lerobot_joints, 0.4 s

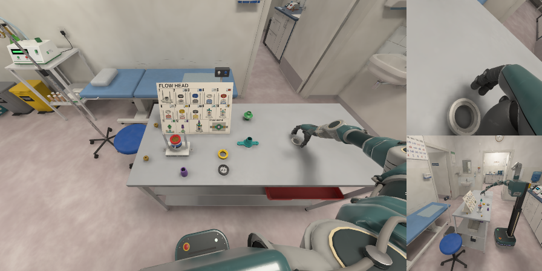R joints 62 74 -98 48 141 -28 -48, 497 -642 884, 0 1 -100, 99 -11 0, 77, tips 15 1 125, 24 94 126, 6 93 126, -10 41 66, -21 39 60. Torso joints 799. Base. Head -10 52. Camera 127 -20 1514, 61 -10 -78, -17 -98 0
{"j1.pos": 61.6, "j2.pos": 73.7, "j3.pos": -98.1, "j4.pos": 48.4, "j5.pos": 141.0, "j6.pos": -27.8, "j7.pos": -47.7, "grip.pos": 81, "thumb_x.pos": 15.2, "thumb_y.pos": 0.8, "thumb_z.pos": 125.3, "index_x.pos": 23.5, "index_y.pos": 93.7, "index_z.pos": 125.9, "middle_x.pos": 6.2, "middle_y.pos": 92.8, "middle_z.pos": 125.5, "ring_x.pos": -9.7, "ring_y.pos": 40.6, "ring_z.pos": 65.6, "little_x.pos": -21.3, "little_y.pos": 39.0, "little_z.pos": 59.6, "t1.pos": 799.3, "forward.pos": 0.0, "left.pos": 0.0, "turn_left.pos": 0.0, "pan.pos": -9.9, "tilt.pos": 51.5}

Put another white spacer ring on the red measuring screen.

{"j1.pos": 57.6, "j2.pos": 71.3, "j3.pos": -95.4, "j4.pos": 44.8, "j5.pos": 144.7, "j6.pos": -27.6, "j7.pos": -51.8, "grip.pos": 74, "thumb_x.pos": 15.2, "thumb_y.pos": 3.8, "thumb_z.pos": 124.8, "index_x.pos": 23.5, "index_y.pos": 89.4, "index_z.pos": 125.3, "middle_x.pos": 6.2, "middle_y.pos": 89.0, "middle_z.pos": 125.5, "ring_x.pos": -9.7, "ring_y.pos": 40.5, "ring_z.pos": 66.4, "little_x.pos": -20.9, "little_y.pos": 38.9, "little_z.pos": 59.5, "t1.pos": 799.3, "forward.pos": 0.0, "left.pos": 0.1, "turn_left.pos": 0.0, "pan.pos": -10.0, "tilt.pos": 51.5}
